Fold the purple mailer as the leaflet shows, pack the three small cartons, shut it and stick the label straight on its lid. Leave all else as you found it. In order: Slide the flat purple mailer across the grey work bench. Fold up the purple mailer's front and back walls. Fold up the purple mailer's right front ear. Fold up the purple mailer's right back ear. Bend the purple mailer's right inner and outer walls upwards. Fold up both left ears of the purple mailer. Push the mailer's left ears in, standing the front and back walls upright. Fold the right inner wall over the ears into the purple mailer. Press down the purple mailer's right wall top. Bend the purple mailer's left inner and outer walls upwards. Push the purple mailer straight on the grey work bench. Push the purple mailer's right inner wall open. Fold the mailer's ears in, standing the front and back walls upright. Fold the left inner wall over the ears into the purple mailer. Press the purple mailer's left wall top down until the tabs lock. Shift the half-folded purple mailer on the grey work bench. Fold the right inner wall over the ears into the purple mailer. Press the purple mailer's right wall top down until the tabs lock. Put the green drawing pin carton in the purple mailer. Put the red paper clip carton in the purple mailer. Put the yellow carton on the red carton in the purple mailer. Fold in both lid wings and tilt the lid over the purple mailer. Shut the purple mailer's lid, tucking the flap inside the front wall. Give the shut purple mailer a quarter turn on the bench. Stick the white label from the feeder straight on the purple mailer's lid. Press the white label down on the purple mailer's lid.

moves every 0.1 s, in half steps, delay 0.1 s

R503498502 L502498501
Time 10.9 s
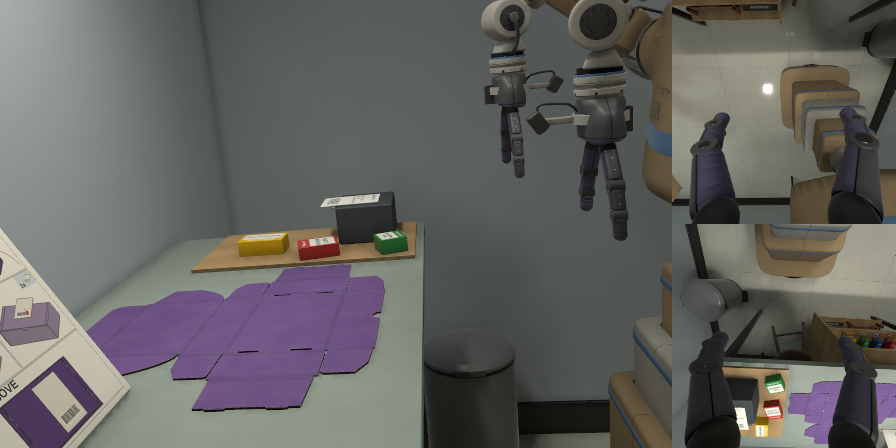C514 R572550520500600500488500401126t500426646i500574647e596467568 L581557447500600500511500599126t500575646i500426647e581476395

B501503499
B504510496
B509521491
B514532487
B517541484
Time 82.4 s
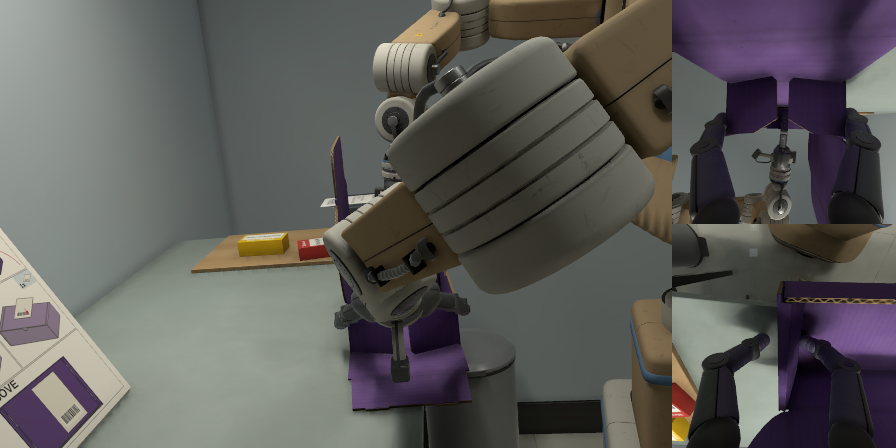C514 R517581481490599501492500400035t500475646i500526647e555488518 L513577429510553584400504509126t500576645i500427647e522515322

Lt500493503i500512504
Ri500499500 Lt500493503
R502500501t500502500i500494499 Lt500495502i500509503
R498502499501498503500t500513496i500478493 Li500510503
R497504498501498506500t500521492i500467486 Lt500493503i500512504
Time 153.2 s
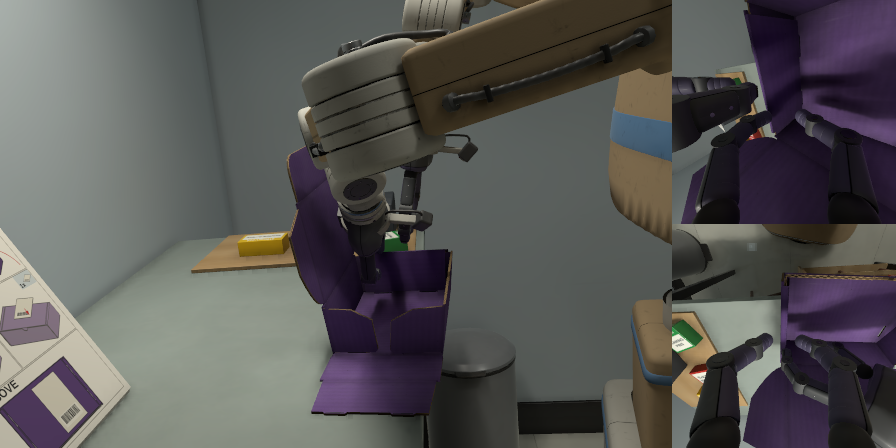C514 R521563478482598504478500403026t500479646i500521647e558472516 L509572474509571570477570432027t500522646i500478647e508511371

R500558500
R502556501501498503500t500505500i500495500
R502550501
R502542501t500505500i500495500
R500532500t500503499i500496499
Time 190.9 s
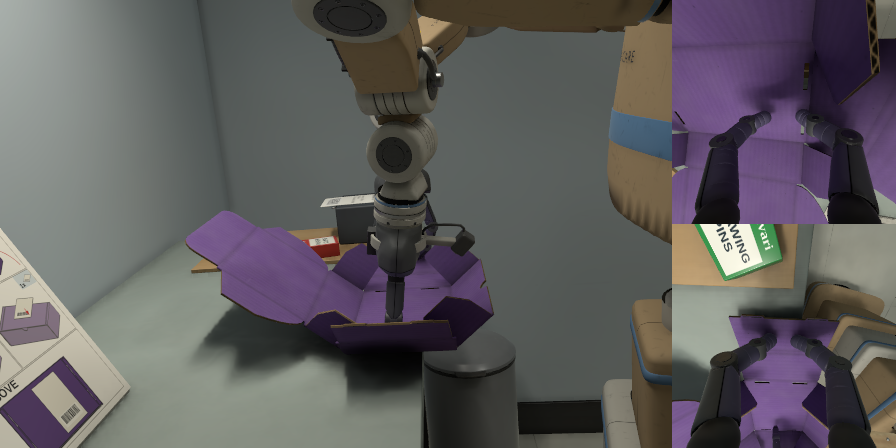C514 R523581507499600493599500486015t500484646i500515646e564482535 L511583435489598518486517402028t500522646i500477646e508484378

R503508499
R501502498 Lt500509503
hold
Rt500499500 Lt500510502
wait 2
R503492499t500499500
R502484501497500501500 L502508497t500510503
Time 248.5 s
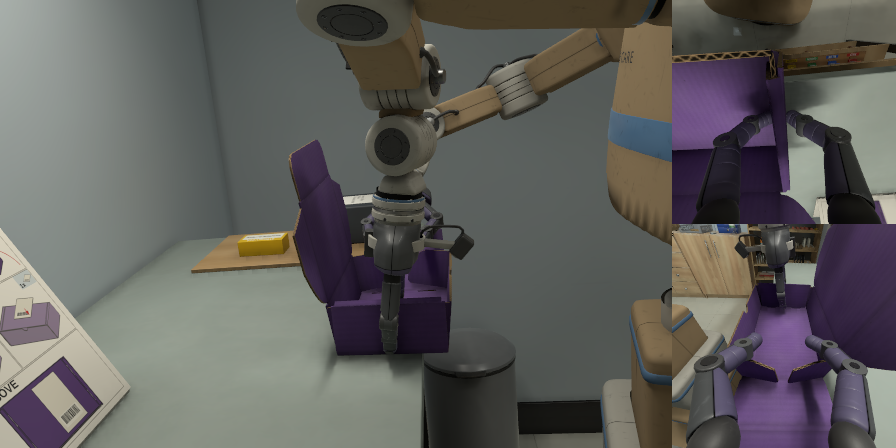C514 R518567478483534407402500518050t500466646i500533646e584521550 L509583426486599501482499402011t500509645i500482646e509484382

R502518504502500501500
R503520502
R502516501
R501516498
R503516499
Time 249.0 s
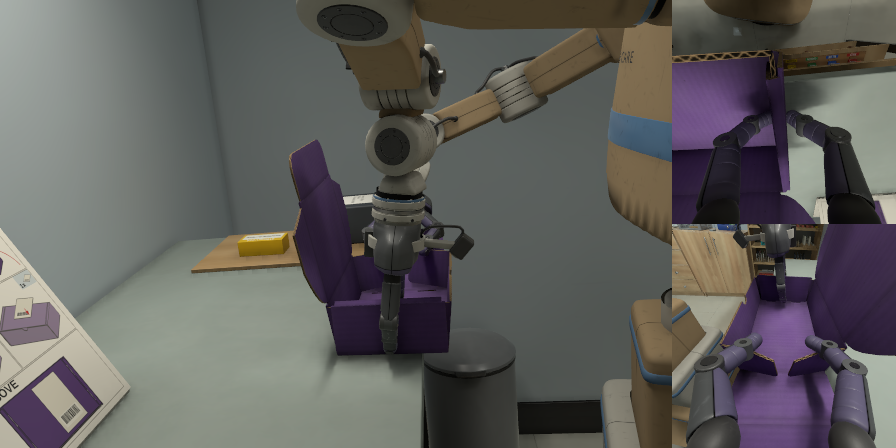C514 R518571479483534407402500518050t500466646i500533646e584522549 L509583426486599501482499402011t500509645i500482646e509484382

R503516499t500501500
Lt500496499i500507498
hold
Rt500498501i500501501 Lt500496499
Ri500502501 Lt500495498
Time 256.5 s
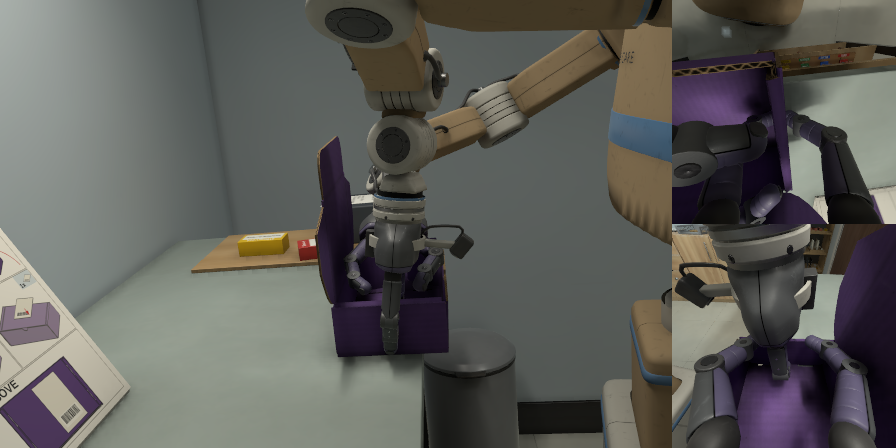C514 R511567431487534407401501514050t500466646i500533646e568529526 L509583426485599494483492402003t500506645i500487645e511485387

hold
hold
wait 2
Lt500477486i500531483
R502498501
hold
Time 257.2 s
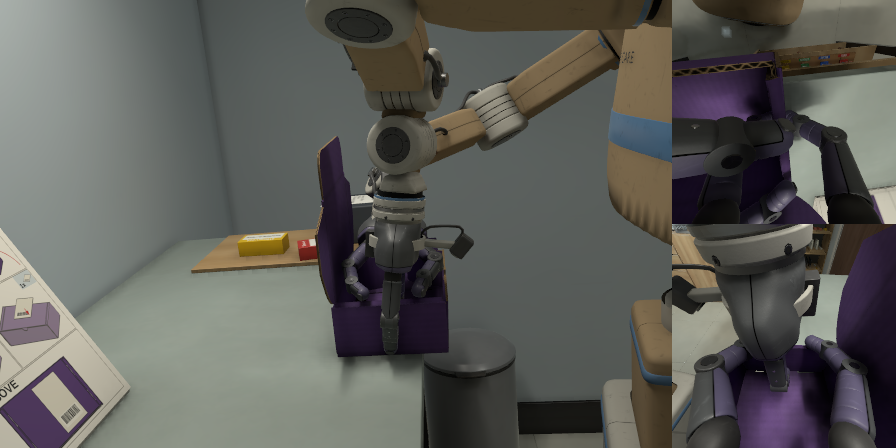C514 R510568429487534407401501514050t500466646i500533646e567530524 L509583426485599494483492402003t500506645i500487645e511485387

hold
hold
R503504499
R503512499
R504516501
R503520502
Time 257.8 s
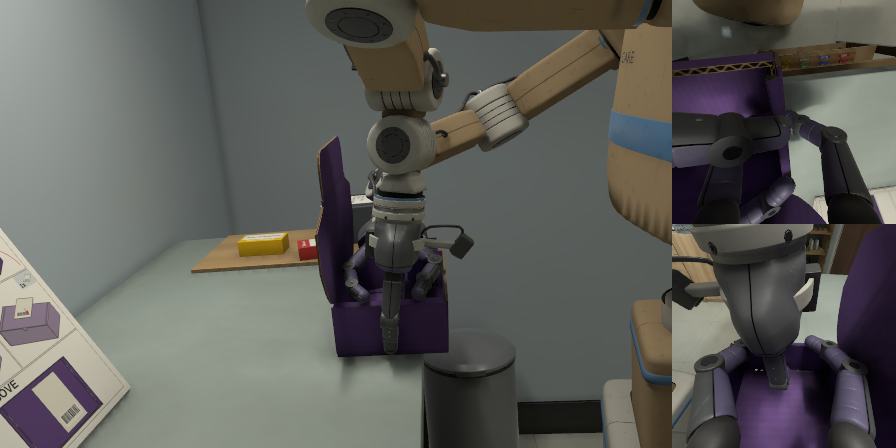C514 R510569429487534407401500514049t500466646i500532646e567530523 L509583426485599494483492402003t500506645i500487645e511485387

R504524505
R504530505i500501501
hold
hold
Ri500502501
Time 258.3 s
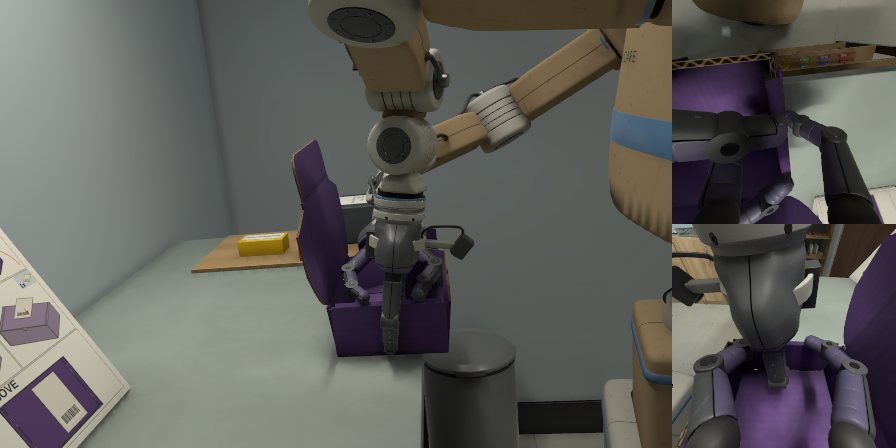C514 R510569430487531406401500514049t500466646i500532646e567531523 L509583426485599494483491402003t500506645i500486645e511485387

L503500499t500487493i500519492
R505528503t500501500 L503498499t500499500i500502500
Ri500503502 L502498501t500502500i500498500
L502496501t500504500i500496500
Rt500501501 L502496501
L502494501i500498500
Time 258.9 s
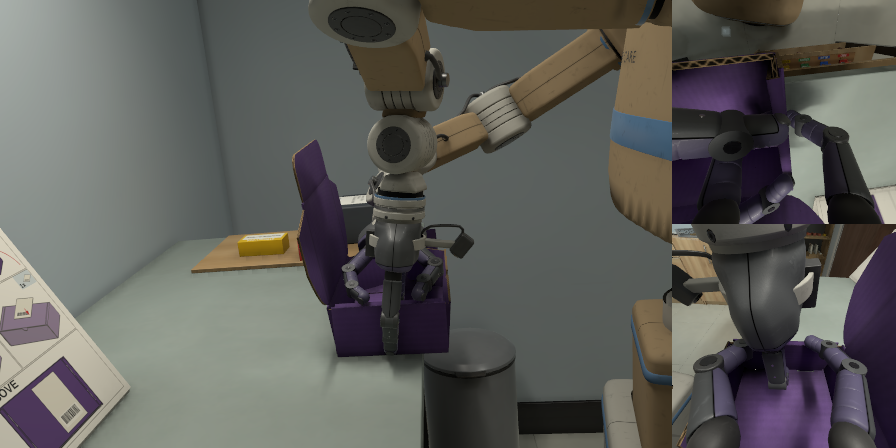C514 R510569430487531406401500514049t500466646i500532646e567531523 L509583426485599494483491402009t500509645i500484646e511485387

Li500501500
Li500503500
Rt500501500i500504501 Lt500499499
Lt500498499
hold
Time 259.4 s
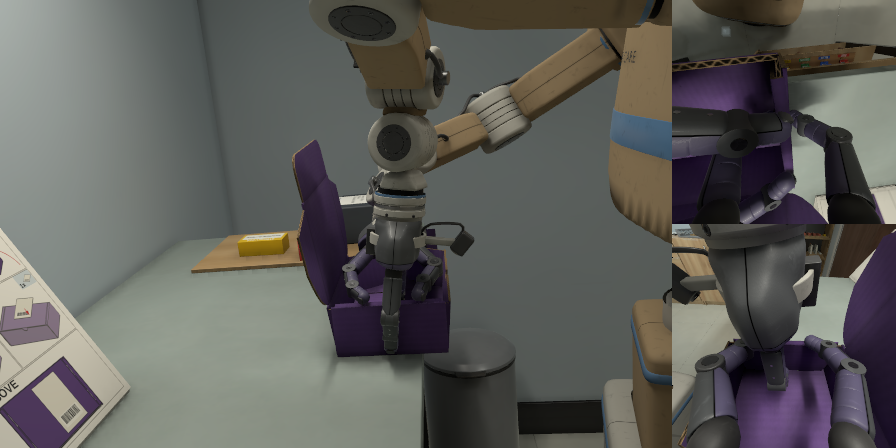C514 R510569430487531406401500514049t500466646i500532647e567531523 L509583427485599494483491402010t500511645i500485646e511485388

L501496498t500508500i500497500
L501490498t500510500i500496500
Ri500504501 L501474498503500499500t500511501
L501450498508498498500t500505501
L501432496514496497500t500511501i500489501
Rt500501499 L501424491517496497500t500517501i500481501
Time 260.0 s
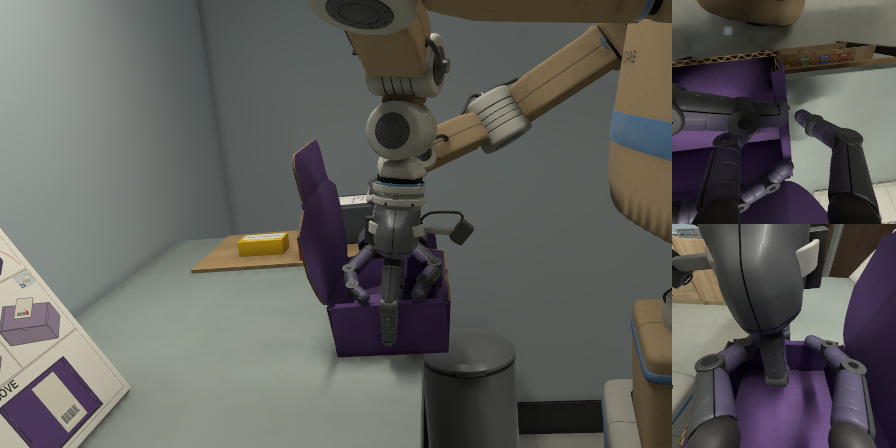C514 R510569430487531406401500514049t500466646i500532647e567531523 L509578427485599496483494402024t500521645i500481646e511481385

Ri500505500 L497430479525498498500
L493448455541502496500i500488500e487488344
L491470441549514498500e496518311
R503528502 L493492448543532507500e512534328
L497504465532548516500e521544368
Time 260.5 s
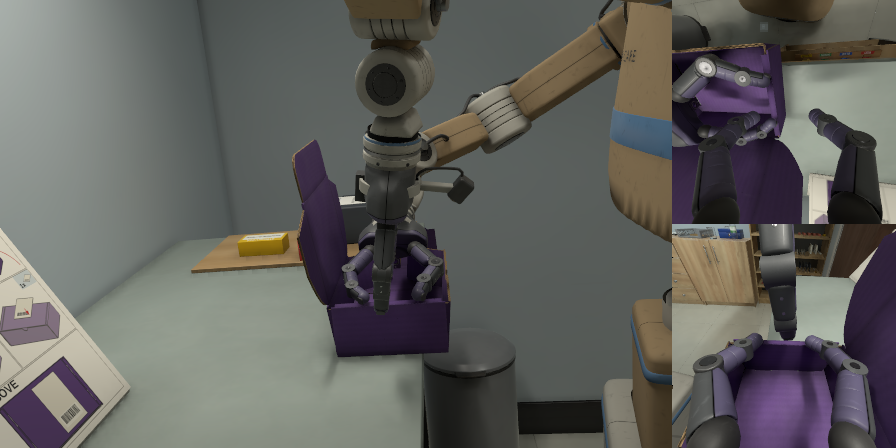C514 R510569430487531406401500514050t500466645i500533646e567531523 L508563420488596524481522404059t500538646i500463647e509476354

Rt500501501i500505502 L498508477524552523500
L499510483520554525500
L498510484519554526500
L497510483517554528500
L497512483516554530500
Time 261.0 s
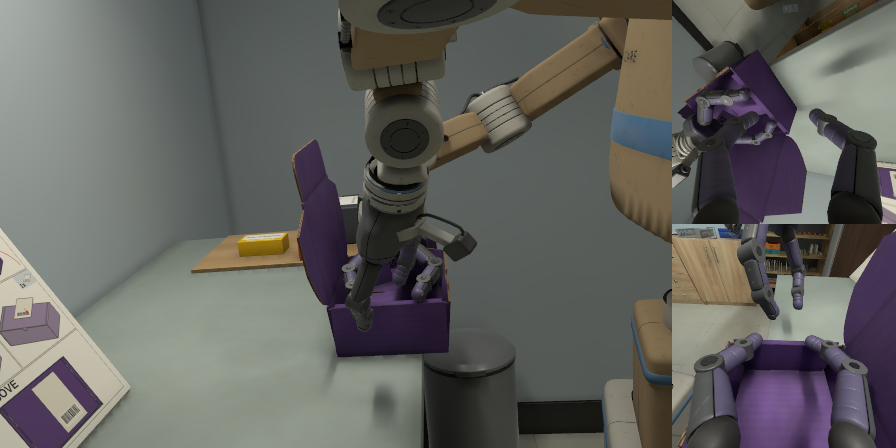C514 R510569430487531406401500514050t500467646i500533646e567531523 L507565414488585551437533430060t500538646i500462647e515487327

L497512486516556530500
L499510487516554527500
L497510486516554527500
L497512486516556530500
L496510488516552527500e509508489
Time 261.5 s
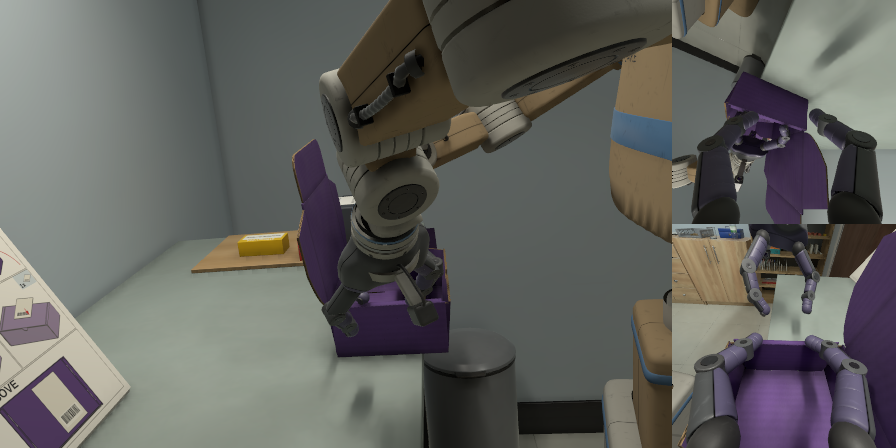C514 R510569430487531406401500514050t500467646i500533646e567531523 L506568411498574567404518478060t500538646i500462647e524496314

L497508491514544523500e501502498
L497504493511534519500
L501504496508526513500
L501502496505518508500
Ri500506502 L501500498502508504500
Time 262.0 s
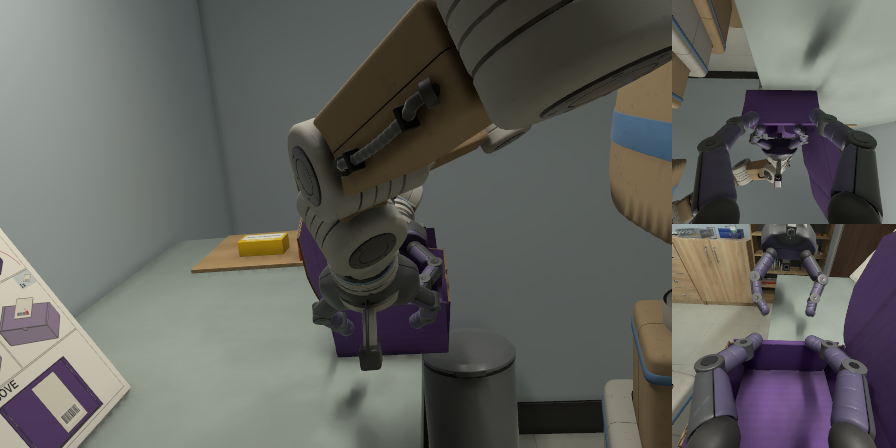C514 R510569430487531406401500514050t500467646i500533646e567531523 L506570409509568573401502510060t500538646i500462647e525497314

L502500501501504503500
hold
L500498500
Ri500506501
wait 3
L502498501
hold
L503498502
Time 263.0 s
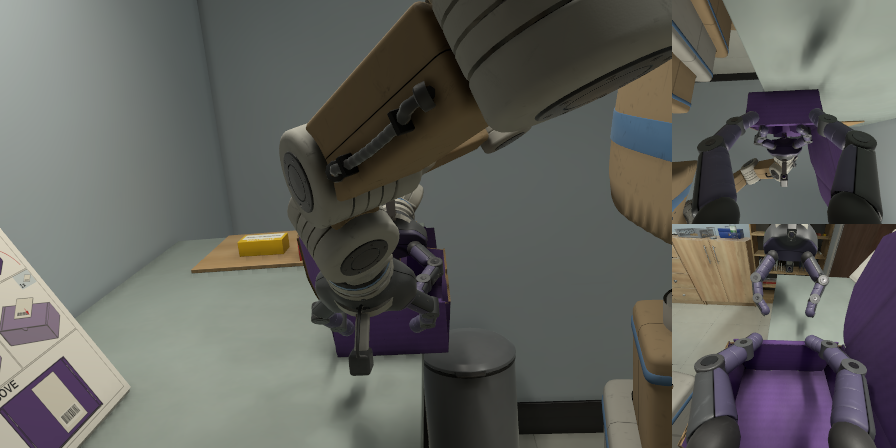C514 R510569430487531406401500514050t500466646i500533647e567531523 L506570409511567573401500514060t500538646i500462647e524497314

hold
hold
Ri500507501 L500498500t500505500i500495500
Lt500517500i500483500
Lt500530500i500472500
Lt500533498i500464497
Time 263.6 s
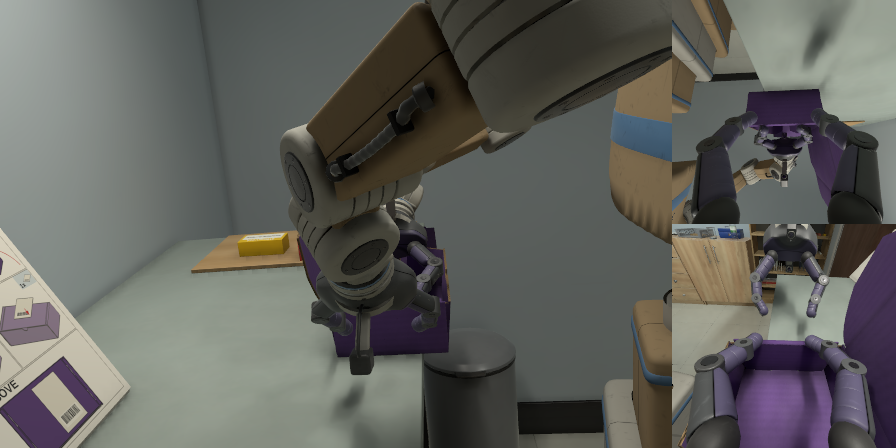C514 R510569430487531406401500514050t500467646i500533647e567531523 L506570409511567573401500514070t500544647i500457647e524497314

Lt500533491i500462488
Lt500534481i500461481
Lt500526482
Lt500517487
Lt500506494
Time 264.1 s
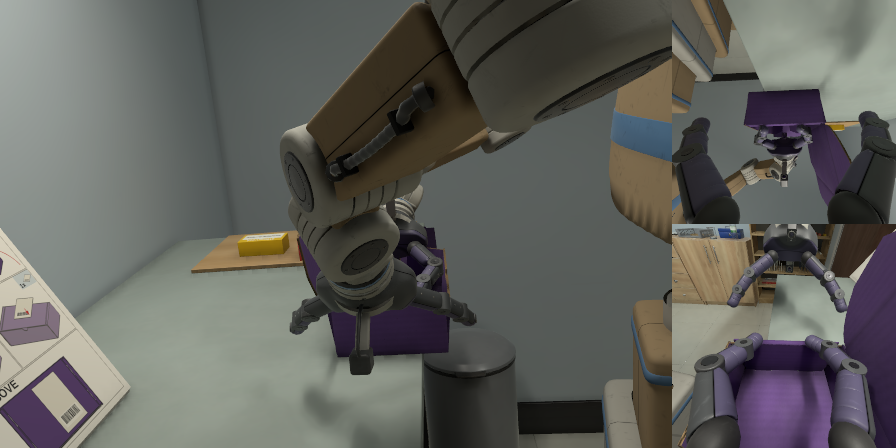C514 R510569430487531406401500514050t500467646i500533647e567531523 L506570409511567573401500514126t500596632i500403633e524497314

L501500503t500497502i500504502
L504508519503500499500t500495504
L508518539i500505503
L509522551504498501500t500499500
Rt500500501 L508522553504498501500t500496502i500506504
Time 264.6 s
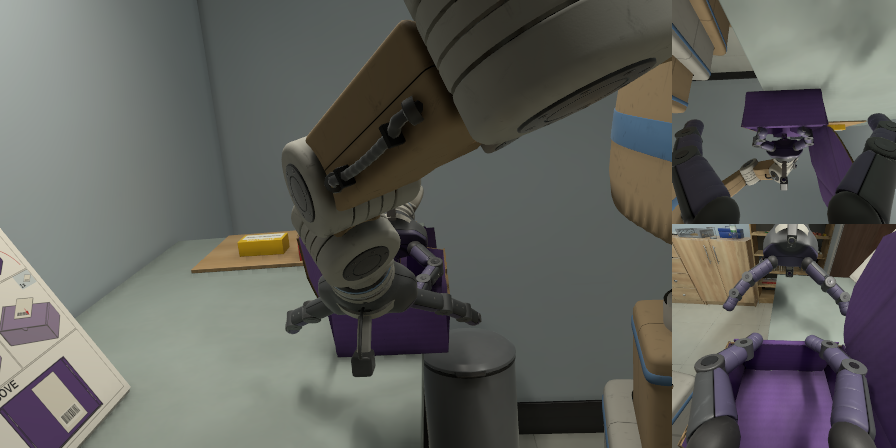C514 R510569430487531406401500514050t500467646i500533647e567531523 L507573413511566574401500515126t500597630i500403632e522498317

Rt500500501 L509518549504498501500t500496504i500504502
Rt500500501 L508514543504498501500t500497503i500505503
Rt500500499 L507506540507500500500t500497503i500504502
Ri500507500 L506500538507500500500t500499501i500501500
L505498525t500493504i500509504
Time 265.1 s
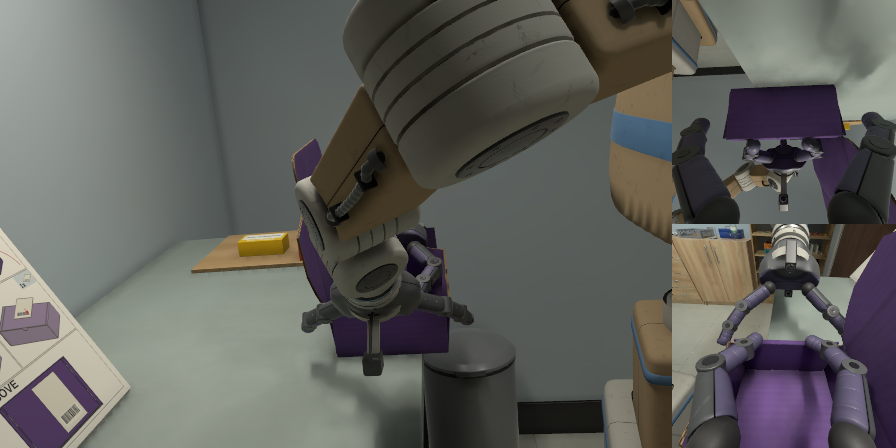C514 R510569430487531406401500514050t500467646i500533647e567531523 L508577425511563577401500514126t500593634i500409635e517504325

Lt500497503i500502502
Rt500500501i500507501 Lt500497502i500505503
Lt500499501i500498500
Ri500507502 Lt500489508i500510507
L501498498t500498501i500501501
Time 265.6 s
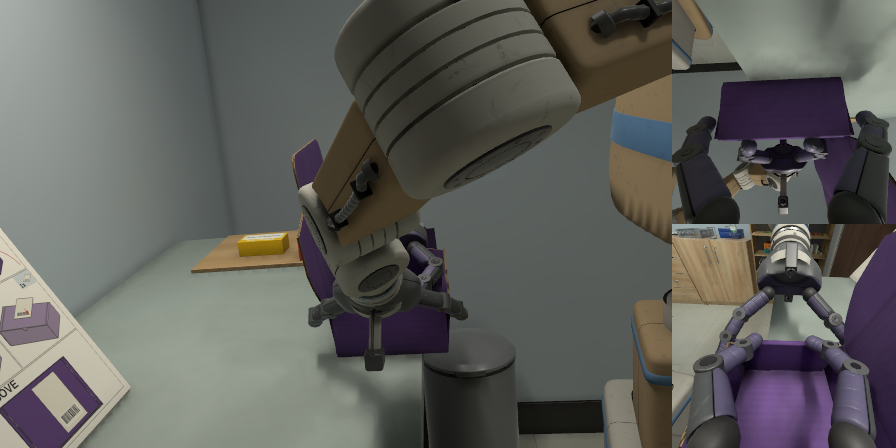C514 R510569430487531406401500514050t500467646i500533646e567531523 L509577428510562578401500514126t500588637i500414638e516505327

Lt500492504i500511505
Lt500495503i500499500
Lt500497502i500498499
Rt500499501 Lt500503499i500499500
Lt500497500i500510504
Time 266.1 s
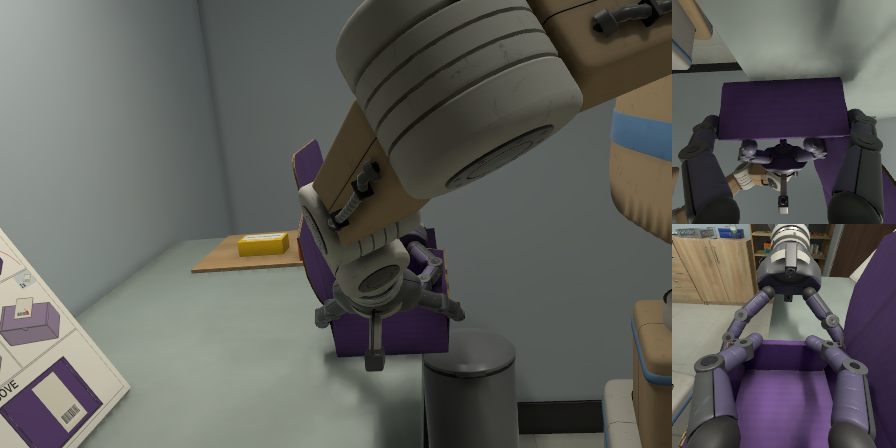C514 R510569430487531406401500514050t500467646i500533646e567531523 L509577428510562578401499513126t500581643i500416641e516505327

Lt500488504i500523508
Lt500484506i500526509
hold
Ri500506502 L500498500t500484506i500524508
Lt500490505i500515506
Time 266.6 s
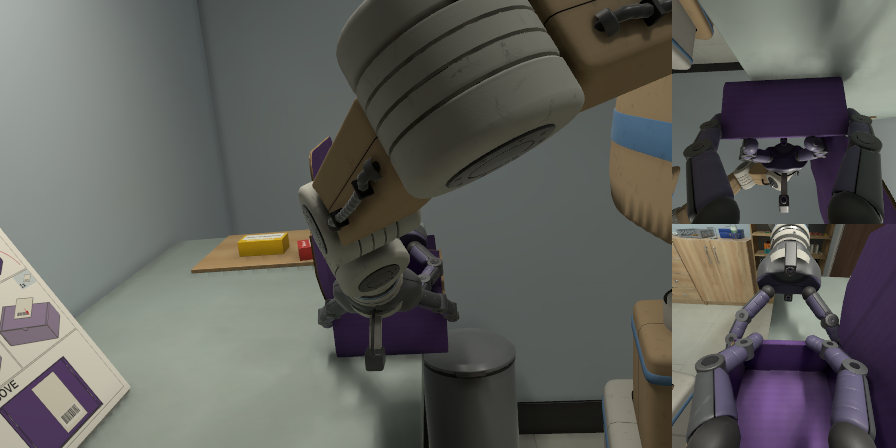C514 R510569430487531406401500514050t500467646i500533647e567531523 L509577428511561578401500514126t500575644i500425645e516505327

L500498500t500494503i500510504
L500498500t500496502i500508504
Rt500499500 Lt500496502i500507503
L500498500t500497501i500505502
Ri500507501 Lt500498501i500505502
L501496498t500498501i500504502
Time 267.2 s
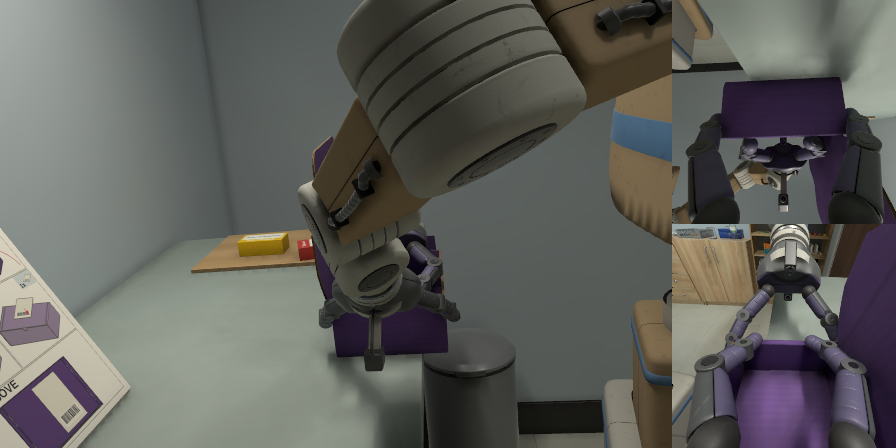C514 R510569430487531406401500514050t500466646i500533647e567531523 L509577428510561578401500513126t500576645i500423645e516505326

hold
Lt500498501i500503502
hold
Lt500499501
hold
R505518503i500507500
R503508502 Li500503501
R503494507
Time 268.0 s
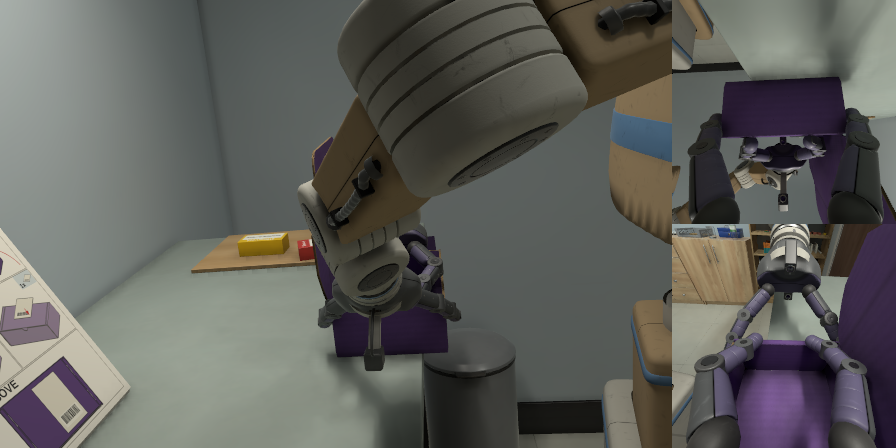C514 R510569430487532406401500514050t500467646i500533647e567531523 L509576427510561578401500513126t500578645i500421645e516505326

R504480512504500501500
R508472536e505478532 Lt500498500
R516472560503500499500i500497500
R521476585503500499500t500501500i500495500
R522480598506498499500i500494500
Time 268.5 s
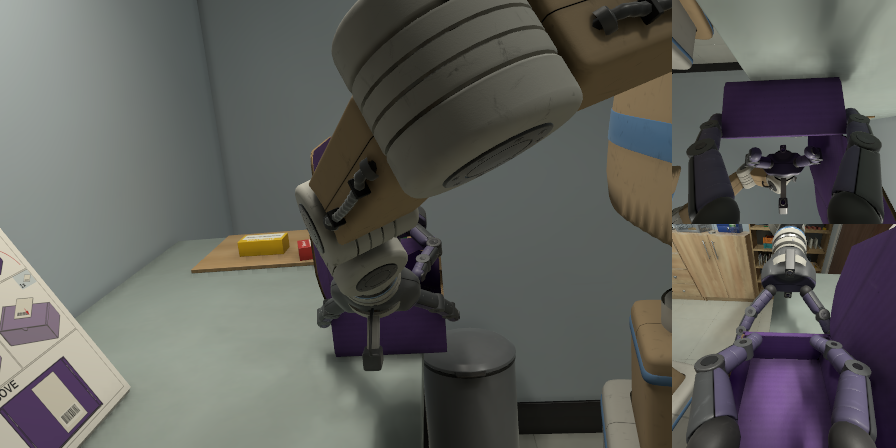C514 R512565439486535407401500515055t500466646i500538647e569528530 L508576427510561578401500514126t500577645i500422645e516504326

R520484601506498499500
R520484604508498498500
R522484605510498499500
R523484601511498498500 L502498501
R523482601511500498500e527452544
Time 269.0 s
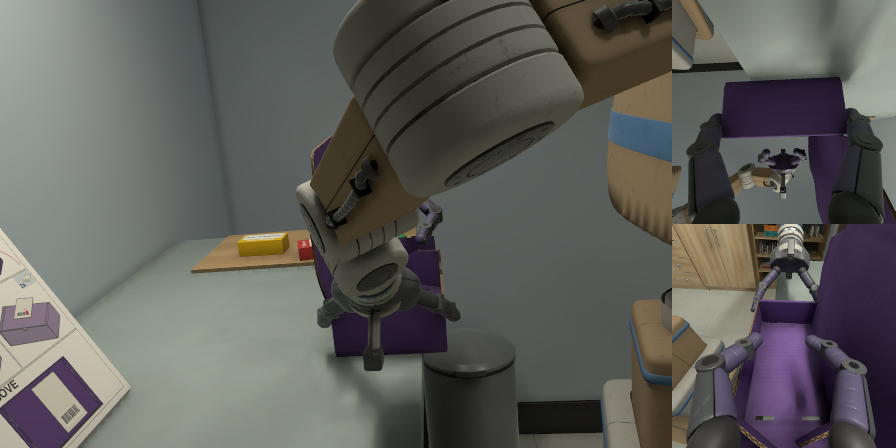C514 R517561465487542410401500514050t500467646i500533647e578521545 L508576427511561578401500514126t500577645i500422645e517504326

R523484596513500499500
R524484592514498497500
R524486585514498497500
R520486572514498497500
R518488560511498498500
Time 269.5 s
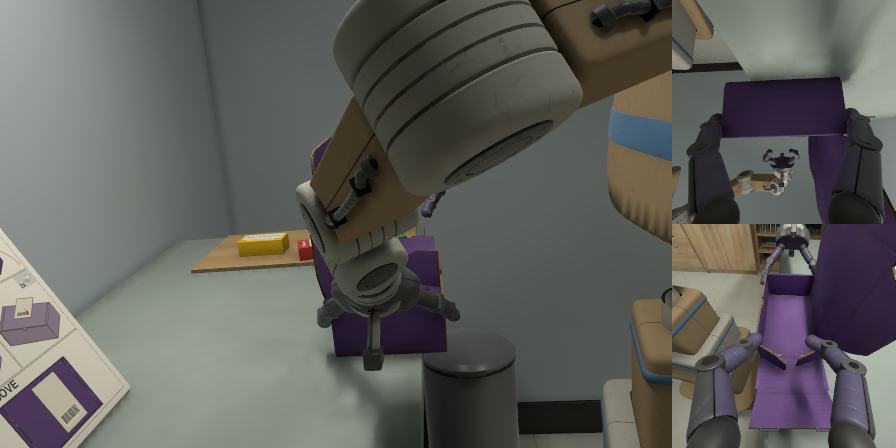C514 R522558489488552415401500514050t500467646i500533647e586510555 L508576428511562578401500514126t500577645i500422645e516504326

R513490542508500498500
R510494528506500499500
R506496516
R503498509503498499500
hold
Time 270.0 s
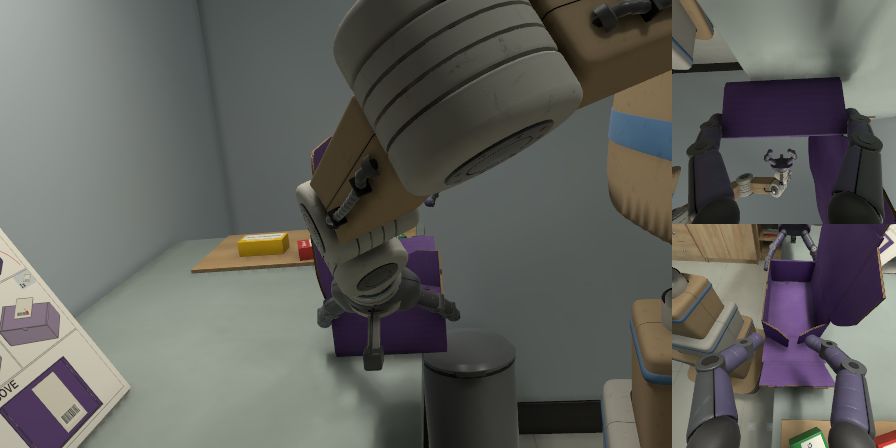C514 R524557498488557418401500514050t500467646i500533647e588505558 L508576428510562578401500514126t500577645i500422645e516504326

hold
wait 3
Rt500495501i500505501
Rt500483503i500517503
Rt500472502i500527502
Rt500466499i500535499
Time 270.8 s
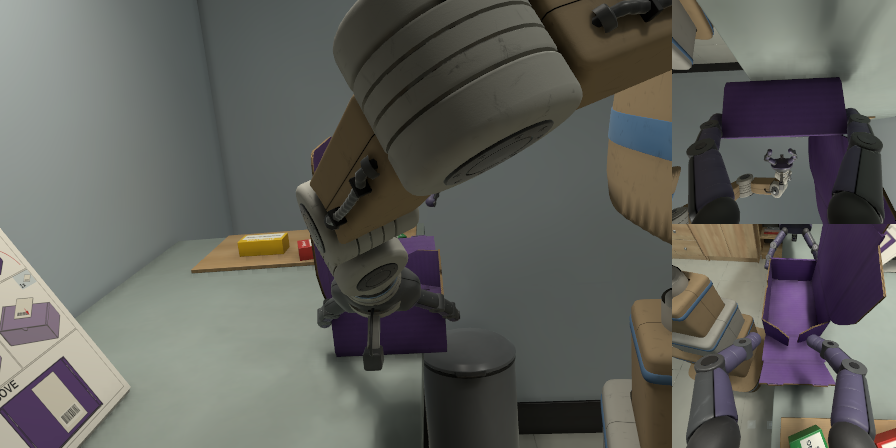C514 R524557498489557419401500514060t500461648i500538648e588504558 L508576428511562578401500514126t500577645i500422645e516504326

Rt500477498i500526497
Rt500488498i500516497
Rt500494498i500506498
Rt500495498
hold
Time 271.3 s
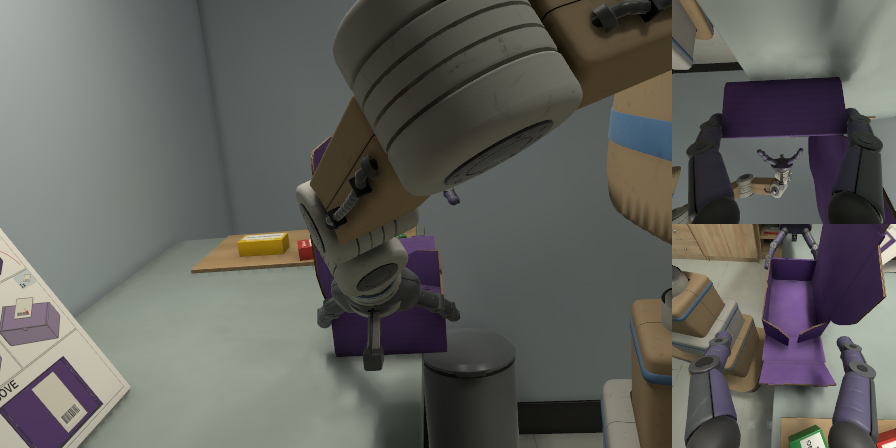C514 R524557498489557419401500514126t500428647i500573647e588504558 L508576428511562578401500514126t500577645i500422645e516504326

R502500501503500499500t500509500i500491500 Li500502501
R499508504510500499500t500514501i500488500 L501494496t500499500i500501500
R498514503516500498500t500513500 L501492491t500502499i500498499
R497516498513500499500t500509499i500490499 L499492490t500504498i500496498
R497516493510500499500t500506499i500490499 L501488484t500489505i500517506
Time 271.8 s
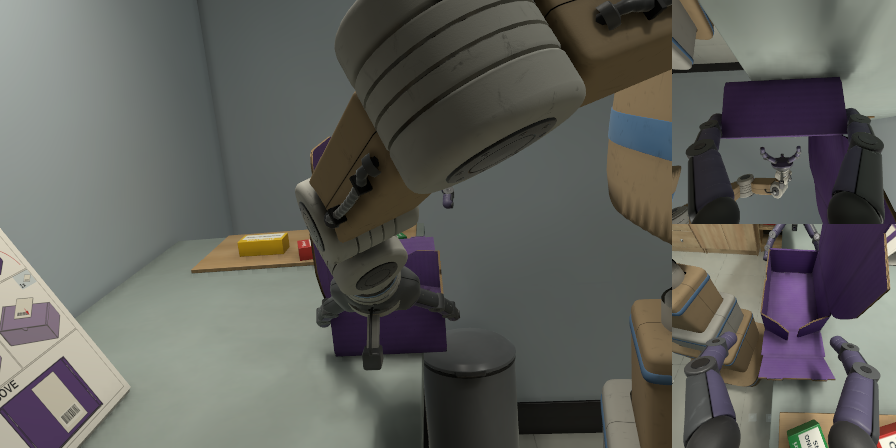C514 R524559499490562422401500513109t500437647i500563647e587503557 L508576427510562578401500513126t500577644i500422644e517504325

R495516492507500500500t500505500i500489500 L501476472497500501500t500472508i500541509
R497514491506500499500t500505500i500488500 L505466460494496498500t500458508i500562505
R497514491504500501500t500506500i500489500 L506460461491488496500t500459505i500561502
R498514489504500501500t500507500i500495500 L509460468487480494500t500458505i500563502
R495514490504500501500t500508500i500496500 L510464480485474490500
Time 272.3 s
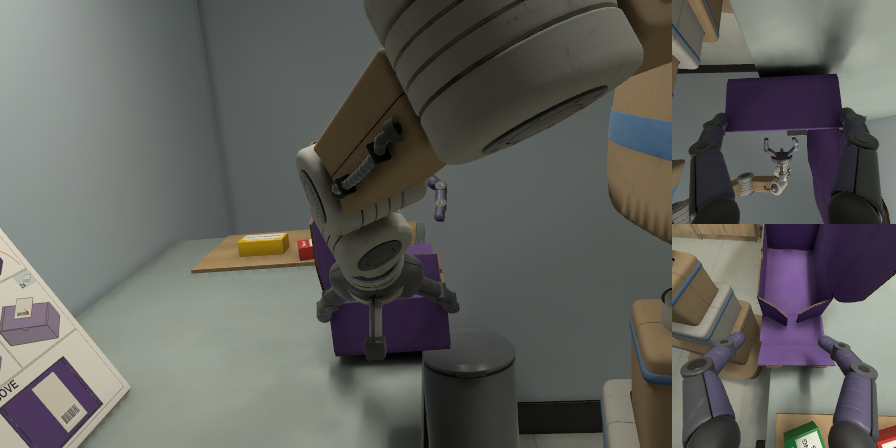C514 R522563497490567426401500513084t500446646i500547647e584504555 L508570419508564576400501509126t500573647i500426646e521499318

R495514490506500499500i500499500 L512468489484470487500e500472500
R495514490i500487499 L513472494483468486500e492470509
R497514491504502501500t500498500i500499500 L514474497484468487500e487470516
R497514491t500502500 L513478499483468489500
R495510490504500501500t500503500 L511476505483468489500
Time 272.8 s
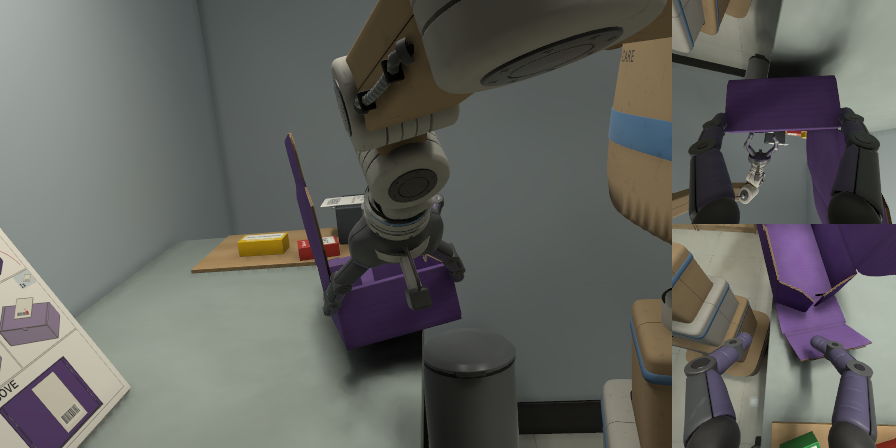C514 R520568495491570429401500513068t500454646i500538646e581506553 L511563416496574567402511482126t500572647i500426646e522492317

R495514490 L510480511484468487500
R497514491504500501500 L506484516484470487500
R498514489504500501500 L506486520484468487500
R498512489504500501500 L504486524483468489500
R497512491503500499500 L503490528484468487500
